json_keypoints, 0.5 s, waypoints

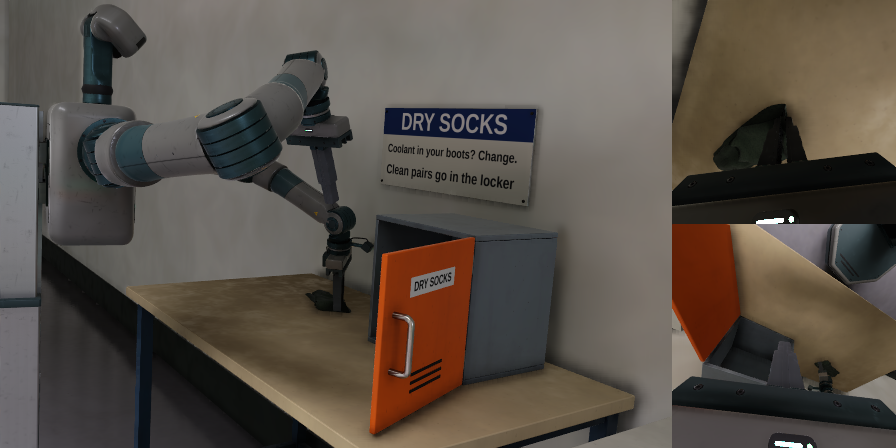R 475 -353 1183, 35 19 -92, -50 87 -1, 0. L 736 139 820, 12 17 -98, -58 -79 -21, 8. Base. Camera -91 -1630 1308, 41 90 -13, 91 -41 6
{"right": {"points": [432.6, -376.1, 1292.7, 479.9, -361.4, 1182.9, 469.8, -344.1, 1182.7]}, "left": {"points": [721.4, 119.0, 937.1, 728.2, 128.1, 816.8, 744.5, 150.1, 822.6]}, "base": [0.0, 0.0, 0.000]}

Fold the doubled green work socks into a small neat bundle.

{"right": {"points": [432.7, -375.9, 1292.8, 479.9, -361.2, 1183.0, 469.9, -343.9, 1182.8]}, "left": {"points": [744.3, 187.3, 1010.1, 741.7, 176.1, 889.9, 752.8, 201.1, 890.5]}, "base": [0.0, 0.1, 0.000]}
